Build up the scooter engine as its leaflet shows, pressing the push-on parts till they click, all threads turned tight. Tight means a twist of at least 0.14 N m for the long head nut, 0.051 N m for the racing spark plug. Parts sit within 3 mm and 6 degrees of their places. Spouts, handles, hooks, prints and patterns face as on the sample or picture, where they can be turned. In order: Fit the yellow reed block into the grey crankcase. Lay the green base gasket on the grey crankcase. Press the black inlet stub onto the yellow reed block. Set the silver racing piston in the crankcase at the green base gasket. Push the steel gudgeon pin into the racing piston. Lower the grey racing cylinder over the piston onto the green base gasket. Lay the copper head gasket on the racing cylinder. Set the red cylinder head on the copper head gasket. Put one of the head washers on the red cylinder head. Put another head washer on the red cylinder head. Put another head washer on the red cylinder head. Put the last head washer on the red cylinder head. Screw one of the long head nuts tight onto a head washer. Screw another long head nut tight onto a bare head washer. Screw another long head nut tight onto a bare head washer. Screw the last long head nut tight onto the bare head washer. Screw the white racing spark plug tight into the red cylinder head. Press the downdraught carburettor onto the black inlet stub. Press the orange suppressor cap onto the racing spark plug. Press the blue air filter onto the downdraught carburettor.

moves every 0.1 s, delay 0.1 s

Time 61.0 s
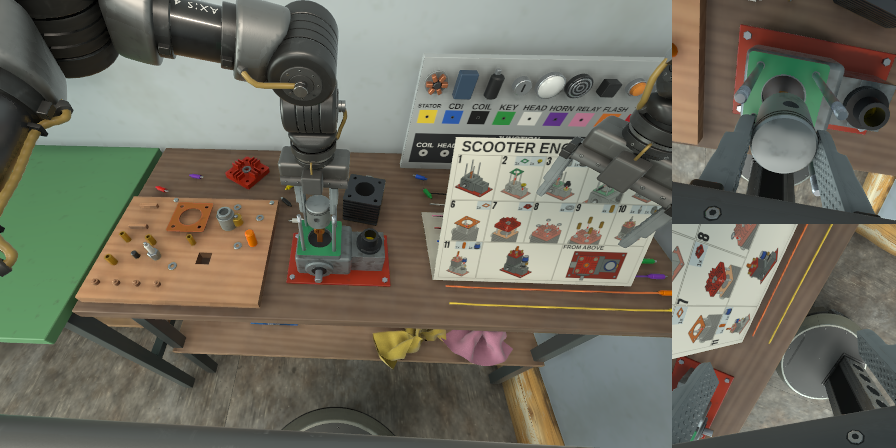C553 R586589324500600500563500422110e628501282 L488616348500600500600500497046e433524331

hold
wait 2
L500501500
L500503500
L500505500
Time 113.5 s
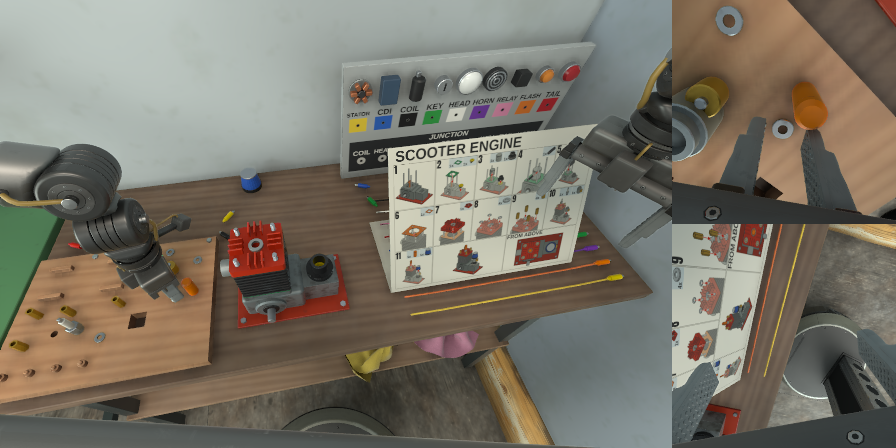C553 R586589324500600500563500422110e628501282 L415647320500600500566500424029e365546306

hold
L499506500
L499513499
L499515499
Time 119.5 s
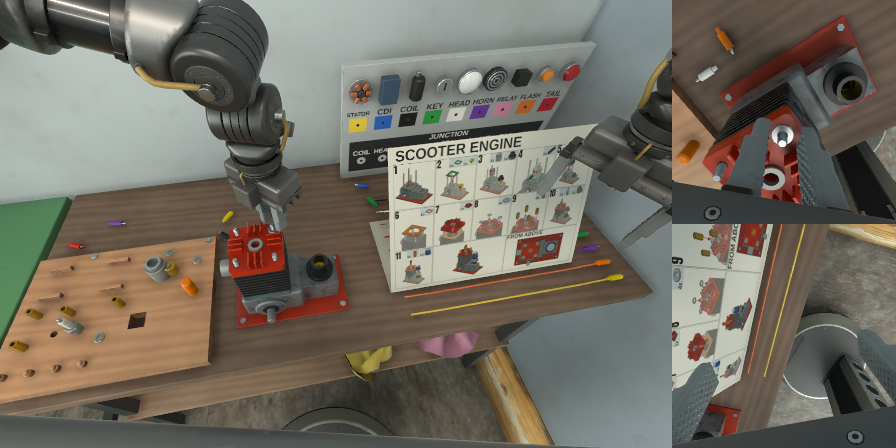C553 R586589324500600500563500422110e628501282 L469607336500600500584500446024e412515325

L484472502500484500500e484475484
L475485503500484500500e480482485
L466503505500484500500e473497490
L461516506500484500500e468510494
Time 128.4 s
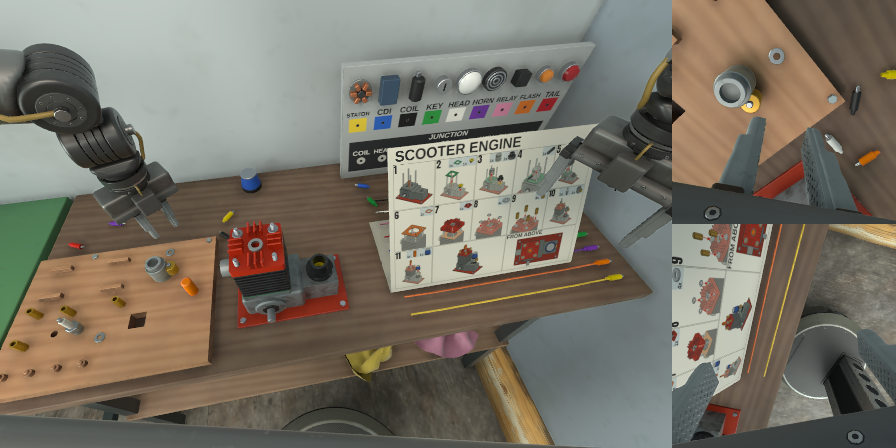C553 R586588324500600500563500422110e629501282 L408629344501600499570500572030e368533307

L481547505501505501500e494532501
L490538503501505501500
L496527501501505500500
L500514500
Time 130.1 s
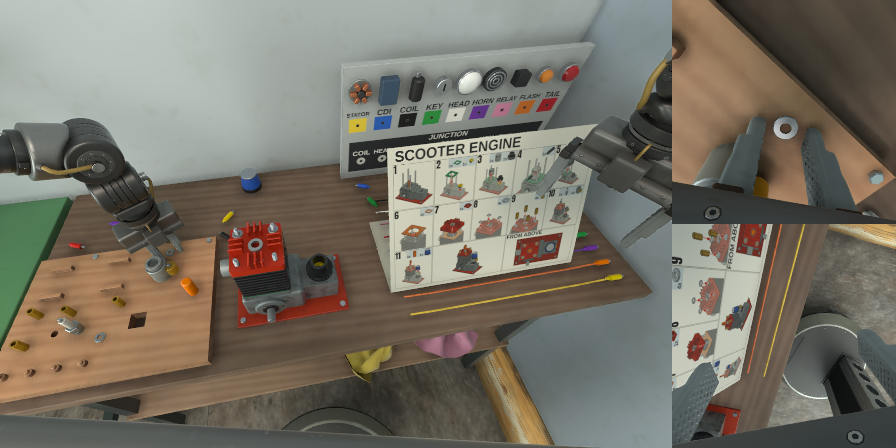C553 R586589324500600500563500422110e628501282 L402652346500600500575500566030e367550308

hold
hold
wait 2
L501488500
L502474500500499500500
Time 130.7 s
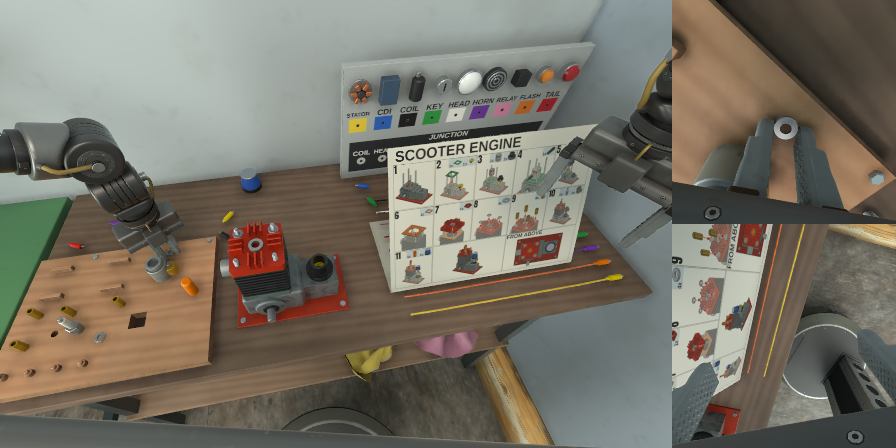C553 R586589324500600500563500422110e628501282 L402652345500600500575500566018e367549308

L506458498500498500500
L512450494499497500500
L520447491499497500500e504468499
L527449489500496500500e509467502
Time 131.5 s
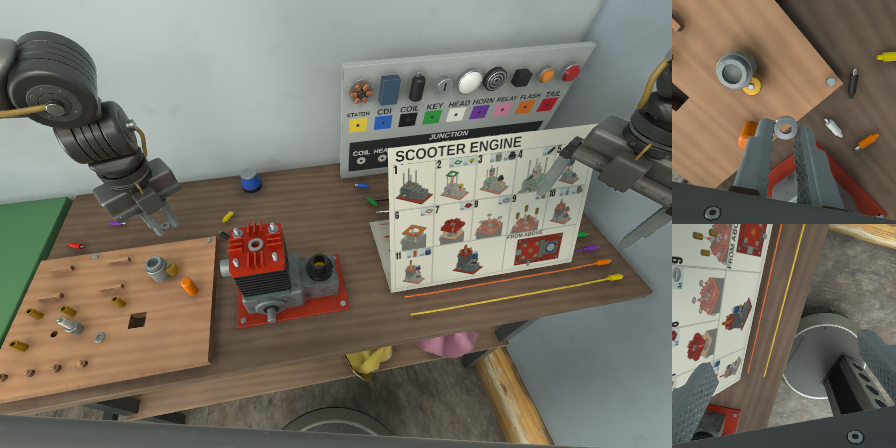C553 R586588324500600500563500422110e628501282 L420616339500600501570500572018e373524308

L547467481499496500500e532465510
L549470480499497500500e535471511
L550472480500497500500e536475511
L550473480500496500500e538476510
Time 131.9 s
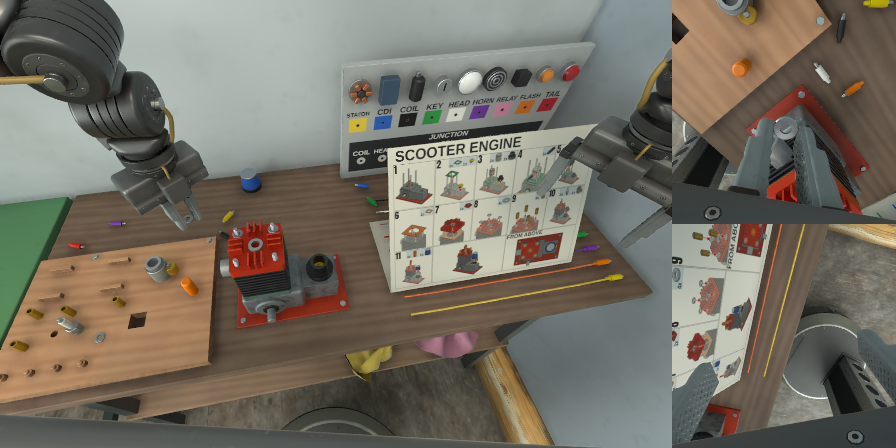C553 R586589324500600500563500422110e628501282 L439603332499600500566500575018e387511313

L551476479499496499500e541477509
L551480479499497499500e543479508
L548490481499497499500e543486509
L542501484500497500500
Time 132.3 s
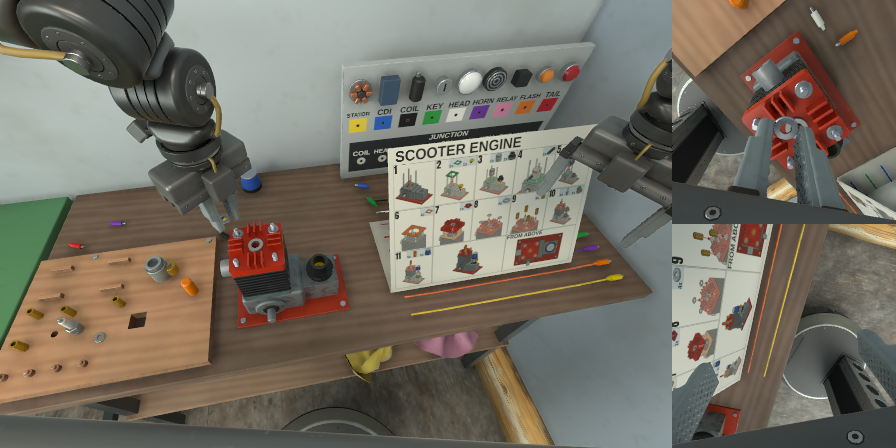C553 R586589324500600500563500422110e628501282 L459594323499600500562500578018e404503317

L533514487500496500500
L524524491500496499500
L513528495500496499500
L505525498500497499500
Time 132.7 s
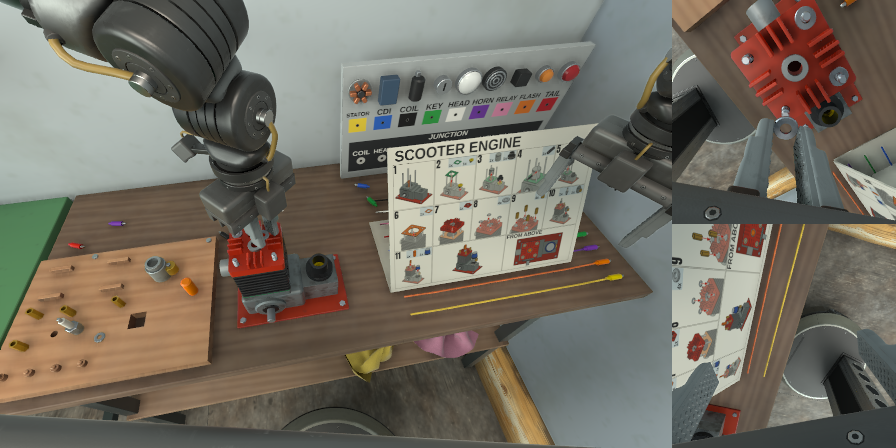C553 R586589324500600500563500422110e628501282 L472600319500600500558500582018e416508323

L501515499
hold
hold
hold
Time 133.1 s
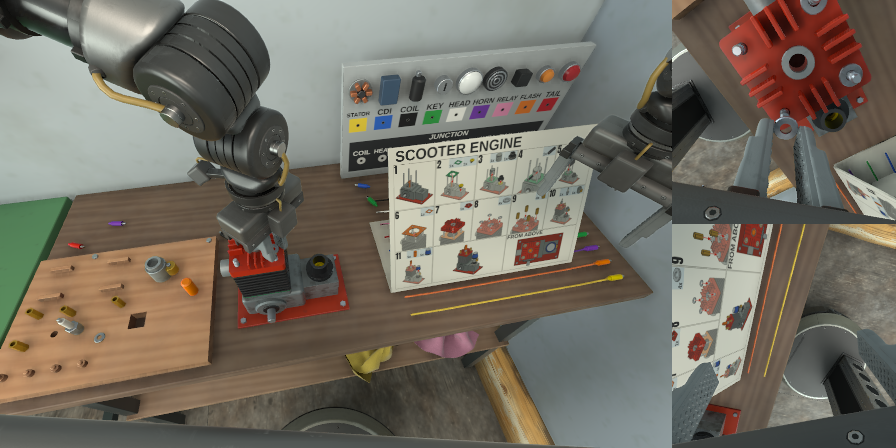C553 R586588324500600500563500422110e628501282 L473606318500600500556500583018e417511324

hold
L499501500
L499503500
L499506500
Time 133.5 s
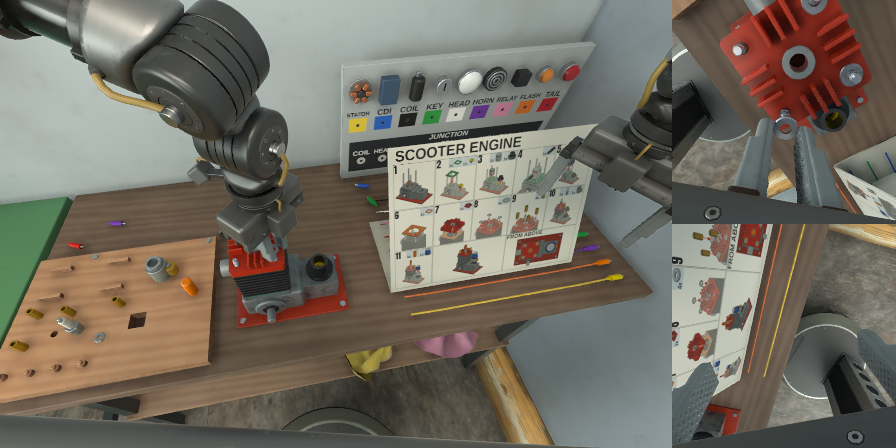C553 R586589324500600500563500422110e628501282 L473606318500600500556500583018e417511324

L500507500
L500508500
L500508500
L500510500
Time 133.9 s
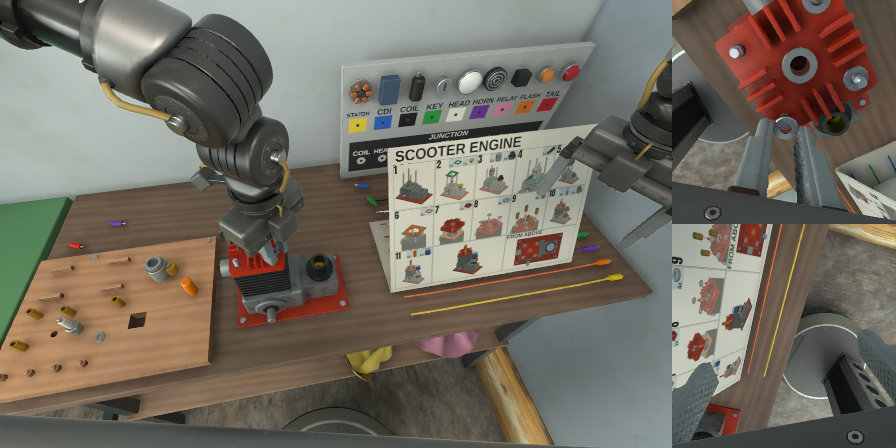C553 R586589324500600500563500422110e628501282 L472609318500600500556500583018e417514326

L500512500
L500509500
hold
hold
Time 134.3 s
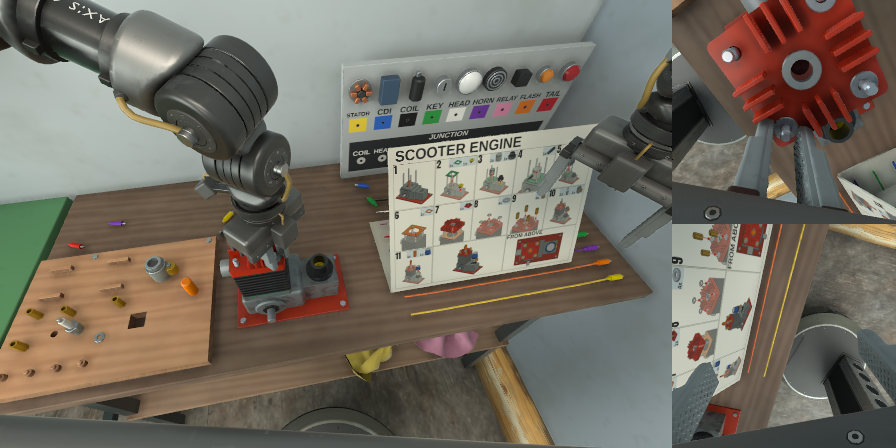C553 R586589324500600500563500422110e628501282 L473613319500600500556500583018e418516327

hold
L500500499500500500510
L500500500500500500505
hold
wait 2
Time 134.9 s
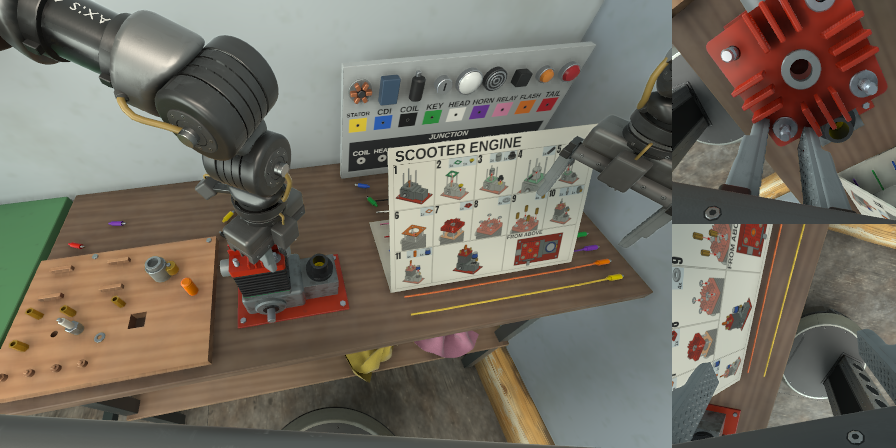C553 R586589324500600500563500422110e628501282 L473613319500600500556500583023e418516327

hold
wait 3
L499488499
L498477500
L490473502e485478487
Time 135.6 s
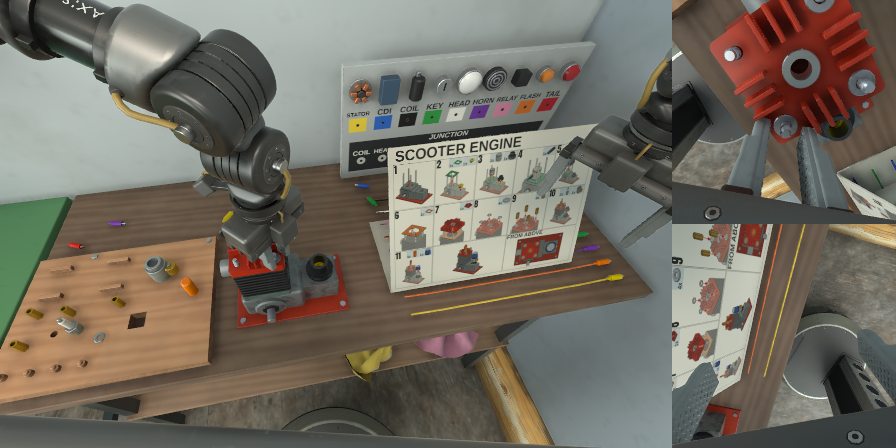C553 R586589324500600500563500422110e628501282 L472608318500600500556500583023e417513325

L480479503e477482486
L476488503
L478496503
L486500502
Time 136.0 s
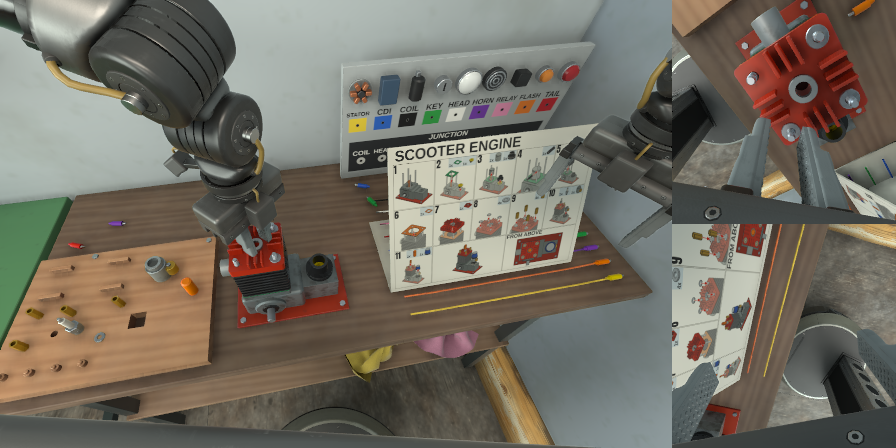C553 R586588324500600500563500422110e629501282 L464603320500600500556500583023e408508321

hold
hold
hold
hold
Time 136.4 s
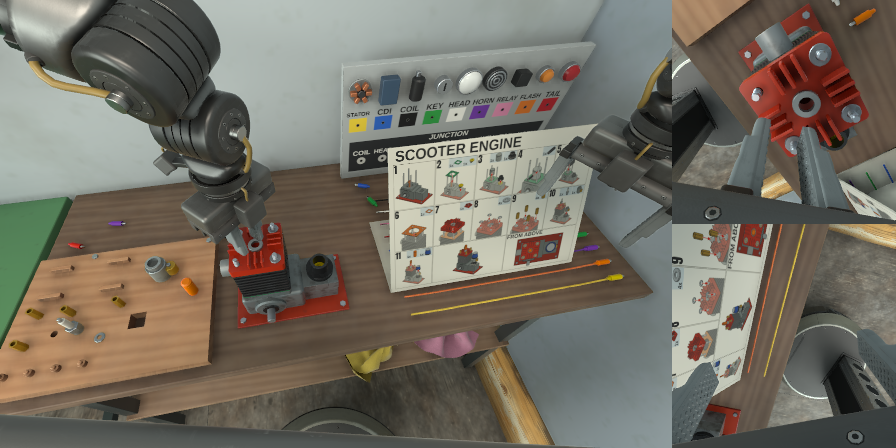C553 R586589324500600500563500422110e628501282 L463603320500600500556500583023e406509321

B499500505
B498500518
R499500500 B496500537
L498500500 B494500554
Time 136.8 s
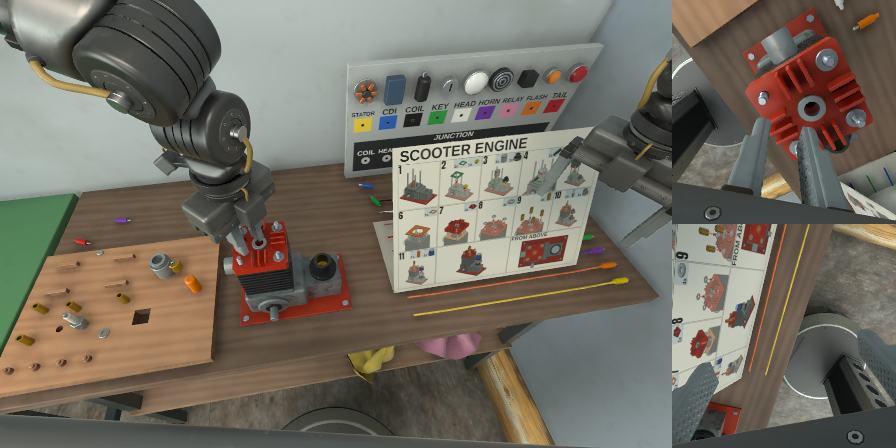C553 R586589324500600500563500422110e628501282 L463603320500600500556500583023e406509320

R497499501 L497500500 B492500563
L497500499500499500500 B492500564
B493500556
R501500499 B495500542
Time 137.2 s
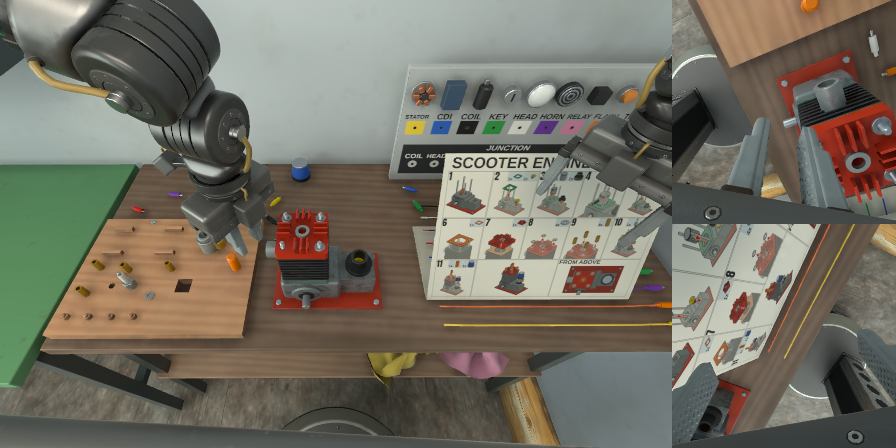C553 R586588324500600500563500422110e629501282 L463603320500600500556500583023e407509320

B497500521
R503501499 L503500501
L503500501500501500500
hold
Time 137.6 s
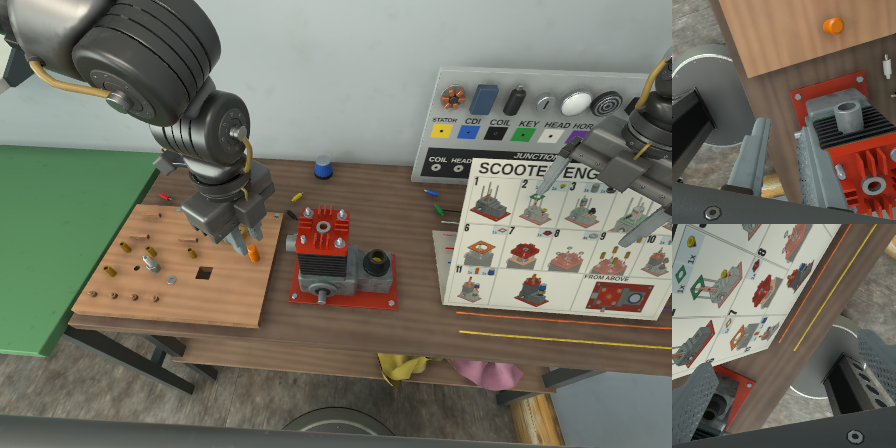C553 R586589324500600500563500422110e628501282 L463603320500600500556500583023e406509321

hold
hold
hold
hold
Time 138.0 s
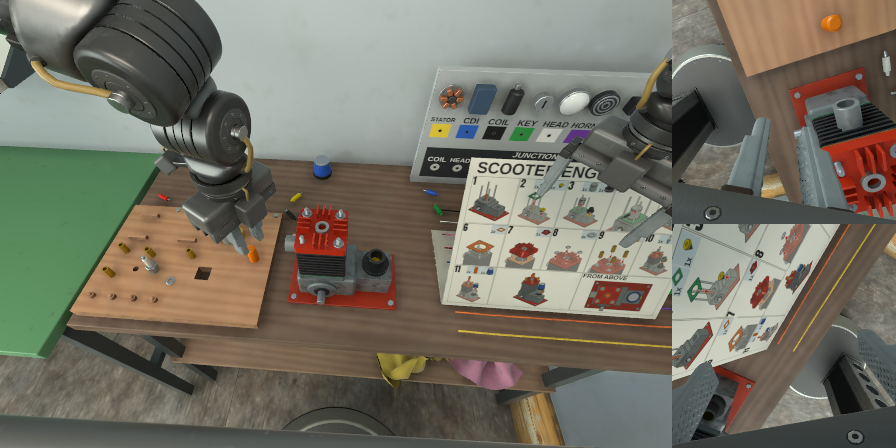C553 R586588324500600500563500422110e629501282 L463603320500600500556500583023e407509321

hold
L490507501500504500507
L478515503500508500500
L464524505500510500500
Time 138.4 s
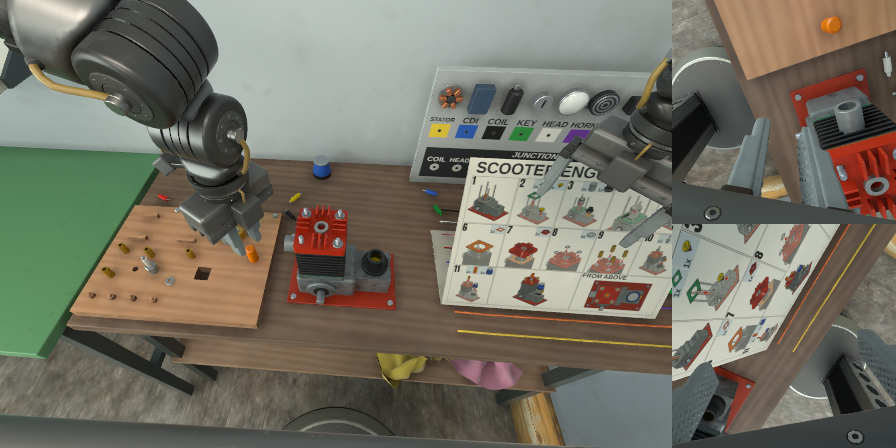C553 R586589324500600500563500422110e628501282 L459605320500600500561500579023e402511321

L455530507500511500500
L450533507500511500500
L450534507500511500500e455529487
L452533507500510500500e458527484
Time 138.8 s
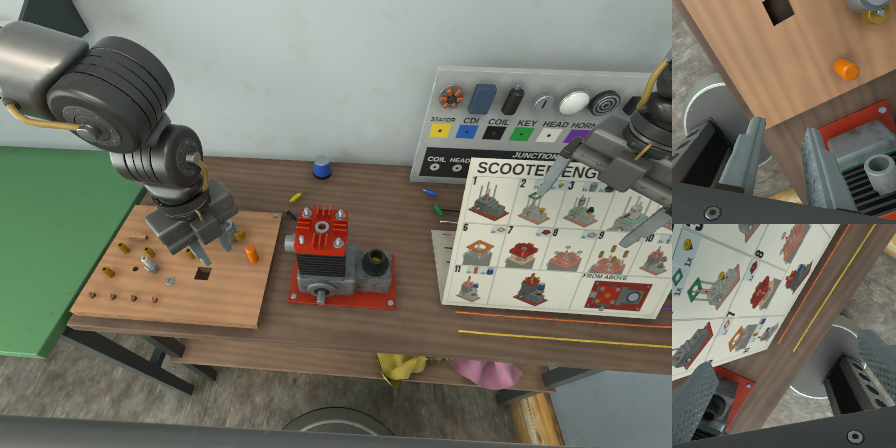C553 R586588324500600500563500422110e629501282 L441618323500600500572500569030e386523317

L452533507501510500500e459528481
L452533507501511500500e460528478
L452534507501511500500e465527477
L455536507500511500500
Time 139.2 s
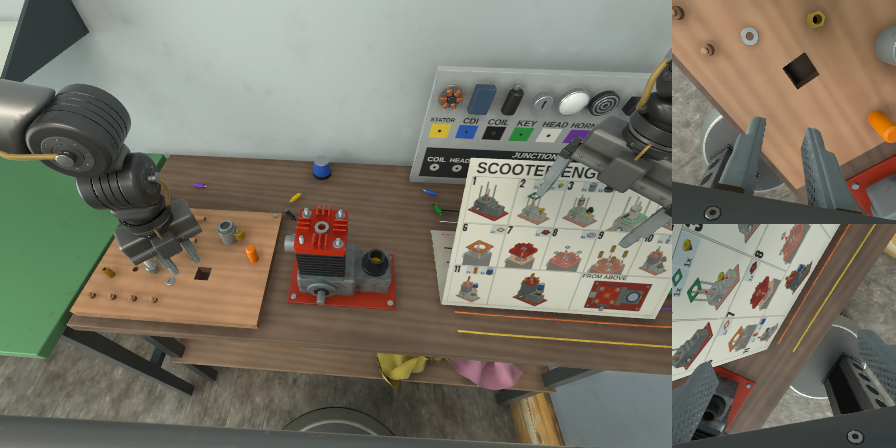C553 R586589324500600500563500422110e628501282 L421632326501600500581500558030e369534308

L462536506500511500500e476529482
L473531504500511501500e482529487
L486523502501510501500
L495513500
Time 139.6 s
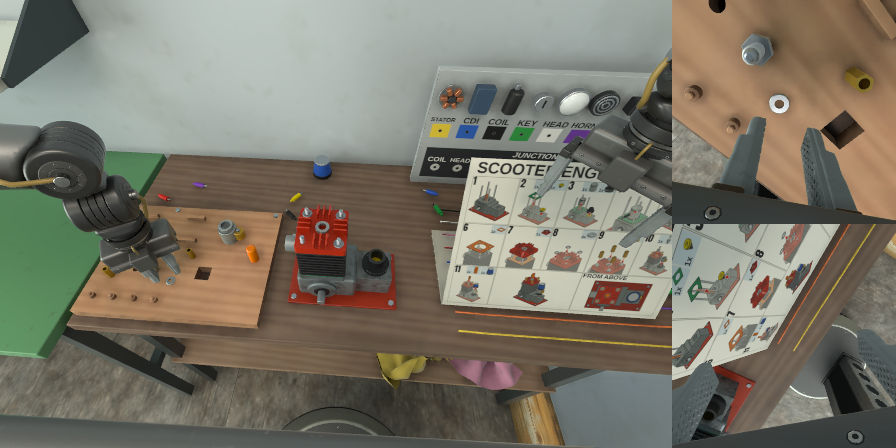C553 R586589324500600500563500422110e629501282 L409645327500600500589500545030e362545303

hold
hold
hold
hold
L500507501
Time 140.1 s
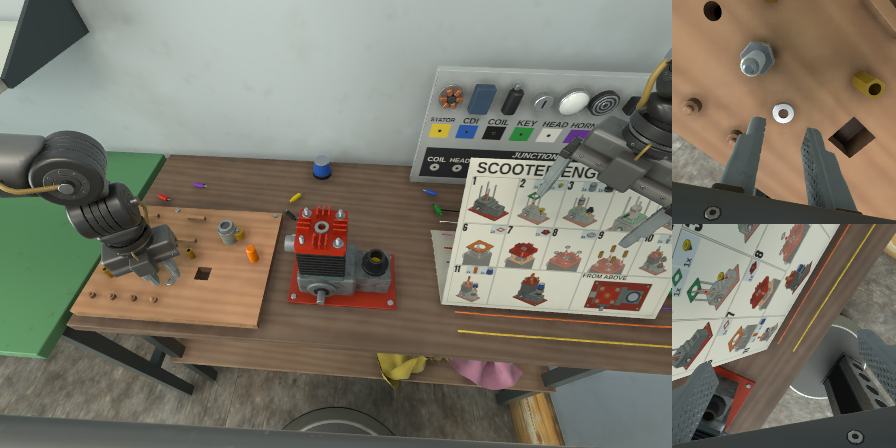C553 R586589324500600500563500422110e628501282 L409646327500600500590500544030e362546303

L499514501
L499517500
L499514499
hold
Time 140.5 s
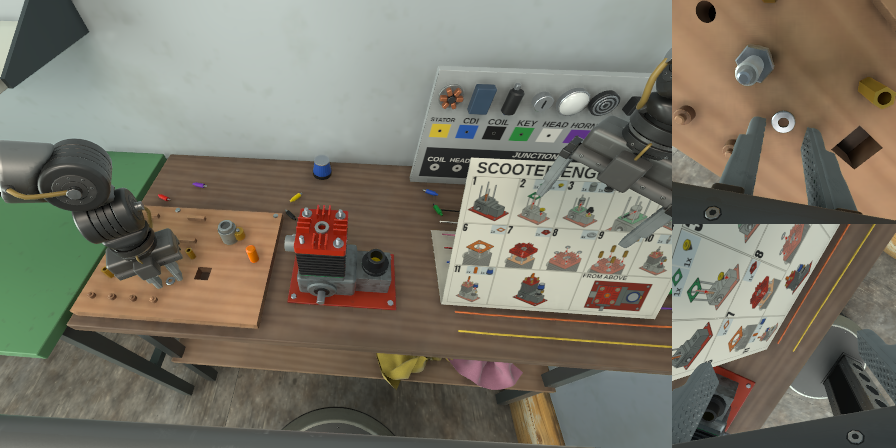C553 R586589324500600500563500422110e628501282 L408651327500600500590500544030e363550304

hold
L500501500
L500501500500501500484
hold
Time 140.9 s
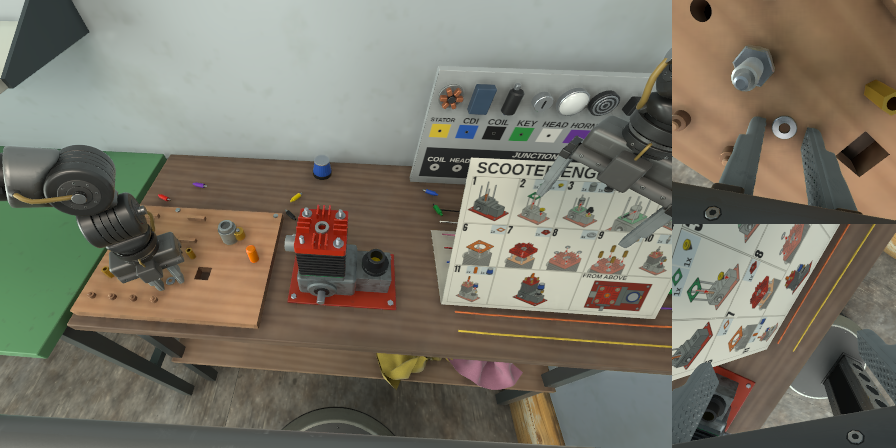C553 R586589324500600500563500422110e628501282 L408652327500600500590500544030e363550304

hold
hold
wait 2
L501490500500502500500
L505479500500506500500
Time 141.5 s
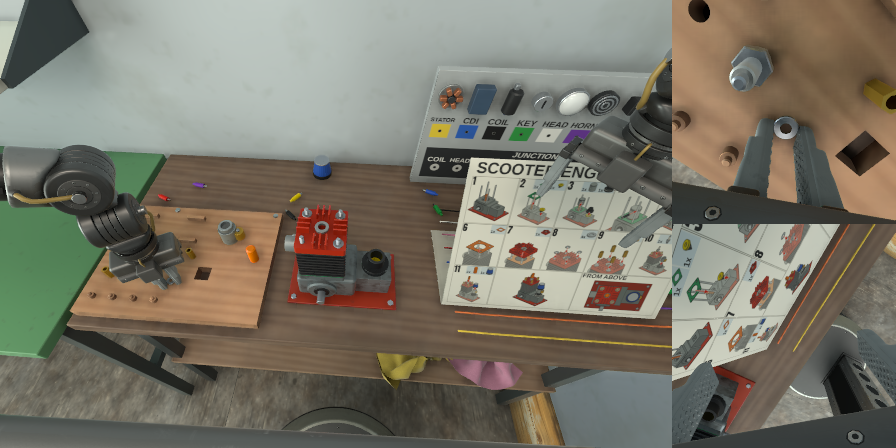C553 R586589324500600500563500422110e628501282 L408651327500600500591500542018e363550304

L517469500500512500500
L529466499500517500500
L539466499500519500500e525475521
L543469499500520500500e531475524
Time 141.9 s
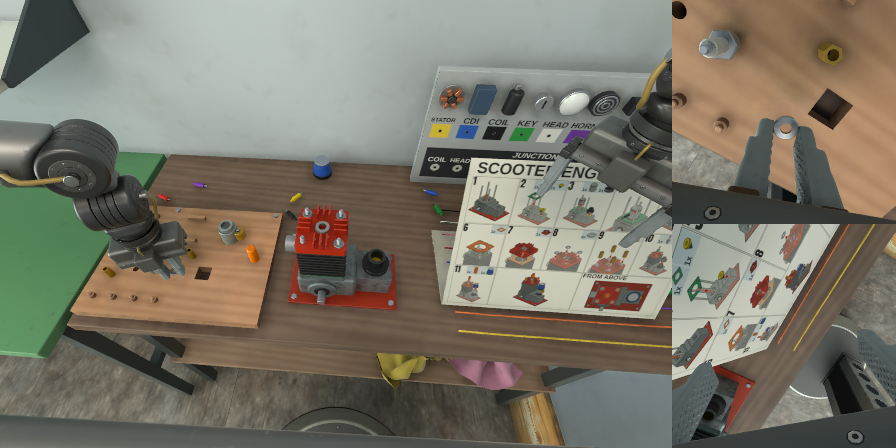C553 R586588324500600500563500422110e628501282 L419638327500600501597500523018e368541308

L544471499499520500500e536476525
L544472500499520500500
L545472499500520500500
L544472499500519500500
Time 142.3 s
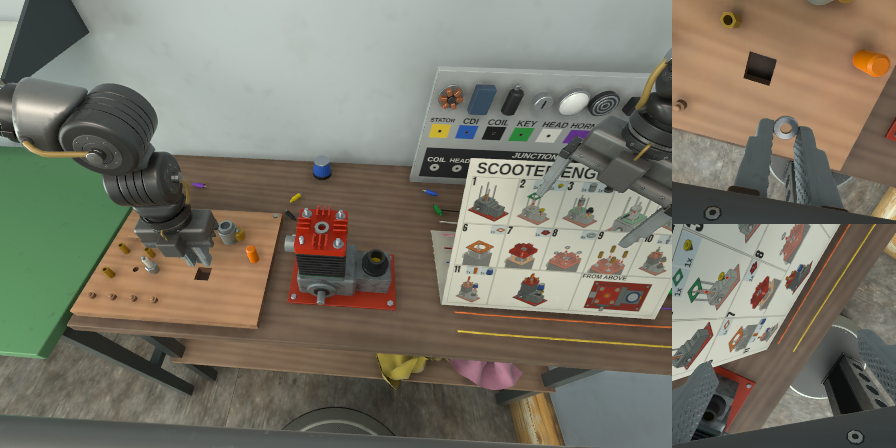C553 R586589324500600500563500422110e628501282 L437627327500600500600500494018e383532318

L545471499500519500500
L545471499500519499500
L544472499500519499500e540474508
L544472499500520500500
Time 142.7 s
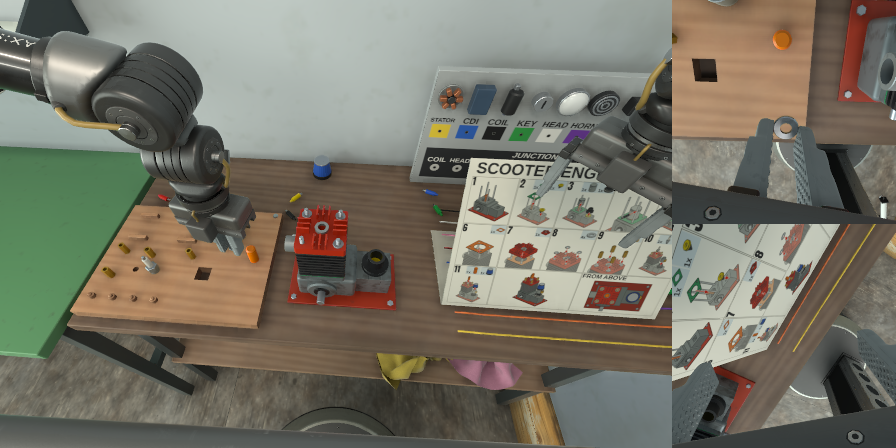C553 R586589324500600500563500422110e628501282 L455615327500600501595500468018e398522323

L545472499500520500500
L544474499500519500500
L543479499499519500500
L539486499500520500500
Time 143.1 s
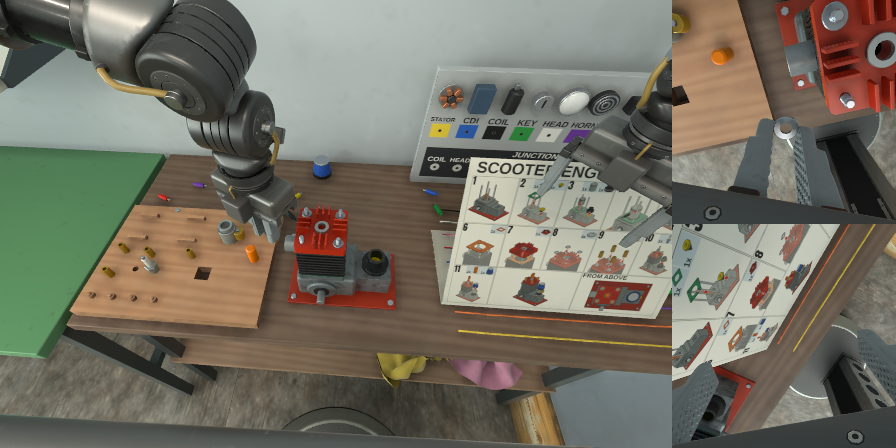C553 R586588324500600500563500422110e628501282 L473604327500600500582500443018e415513325

L528498500500520499500
L516507500500518499500
L505508500500511500500
hold
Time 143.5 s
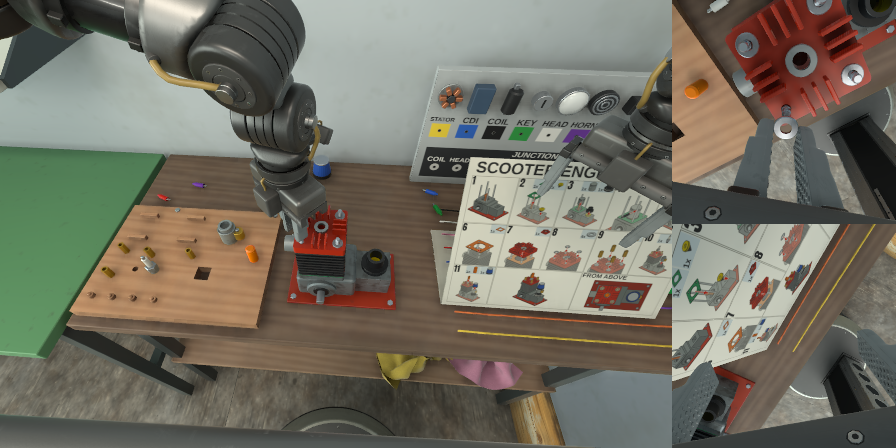C553 R586588324500600500563500422110e628501282 L481605327500600500566500425018e423514327

L499500500
hold
hold
L500502501
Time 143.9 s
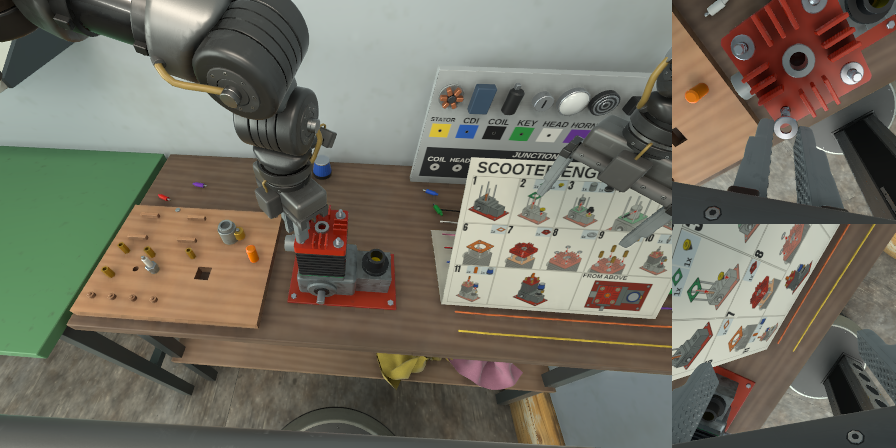C553 R586588324500600500563500422110e628501282 L481605327500600500566500425018e423514327

L500504501
L500506500
L499507500
L499508500
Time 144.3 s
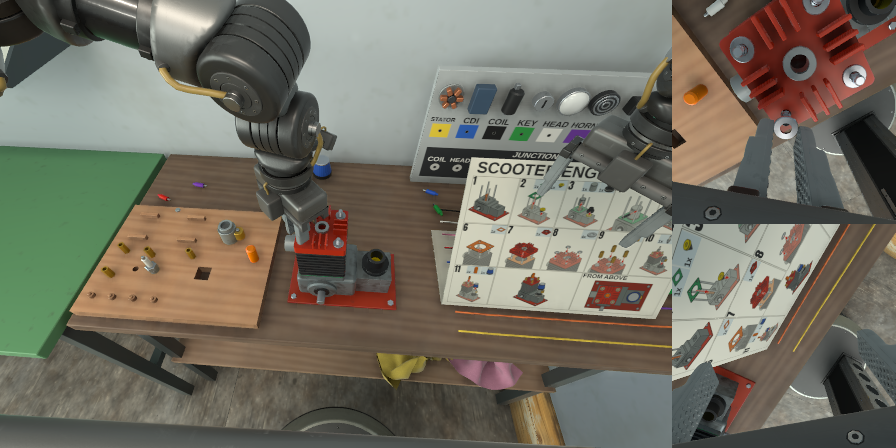C553 R586588324500600500563500422110e628501282 L481607327500600500566500425018e424515327

L500509500
L500511499
L500512500e501506503
L500508500e502502501
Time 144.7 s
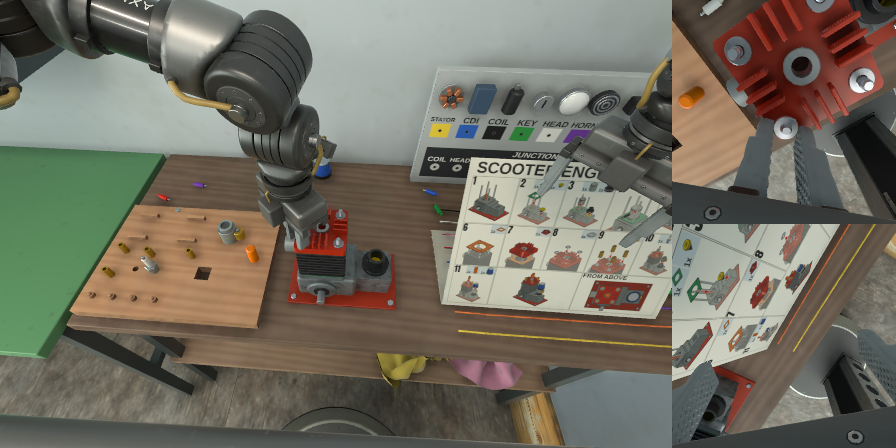C553 R586588324500600500563500422110e628501282 L481612327500600500566500425018e424518329

hold
hold
hold
L500500500500500500510
L500500500500500500505
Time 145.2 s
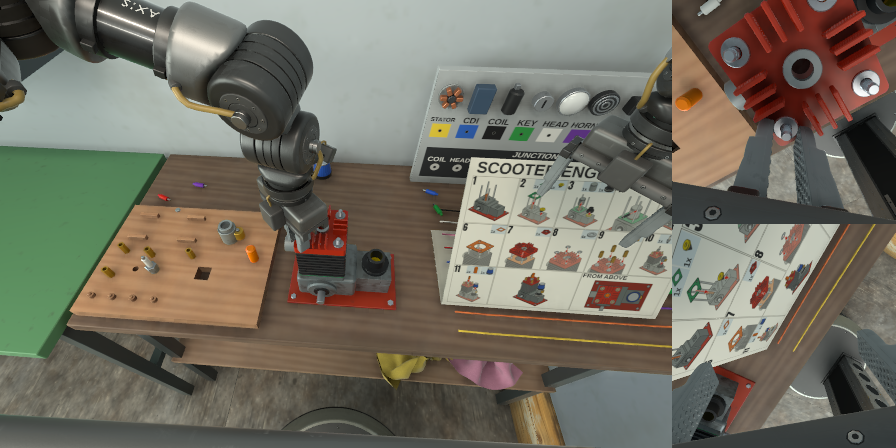C553 R586588324500600500563500422110e628501282 L481612327500600500566500425018e425518329

hold
hold
hold
hold
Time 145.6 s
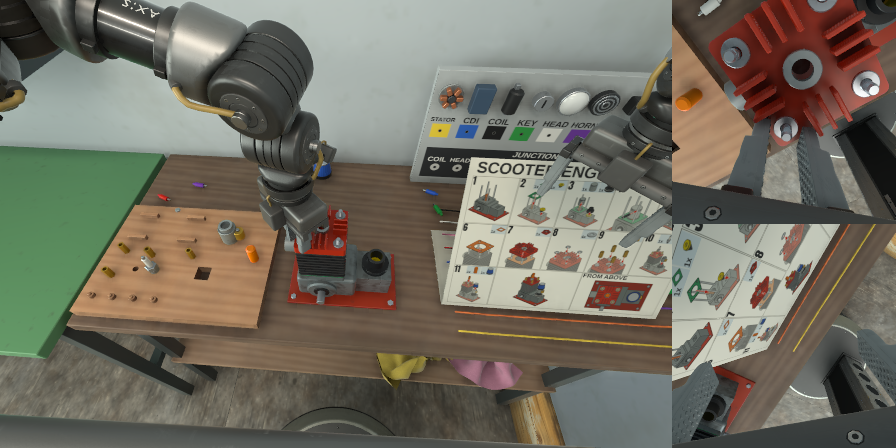C553 R586588324500600500563500422110e628501282 L481612327500600500566500425023e425518329

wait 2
L499488500
L498478500500498500503
L489474502500494500500
L478480504500490500500
